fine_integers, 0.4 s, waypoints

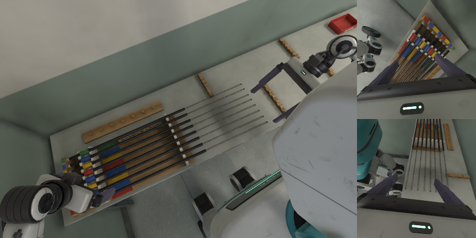R 332 -238 143, 4 71 -71, 99 -12 -7, 128. L 395 413 168, 20 -2 -98, 76 64 14, 128. Base. Camera 201 147 775, 37 -13 -92, -50 -86 -8
33185,-23779,14289,-18769,-16218,-7126,12751,39460,41306,16849,12607,26692,935,12800,0,0,0

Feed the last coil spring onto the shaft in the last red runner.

33510,-32252,15517,-18668,-16635,-7717,12751,39443,41327,16841,12611,26701,949,12800,2,-1,0
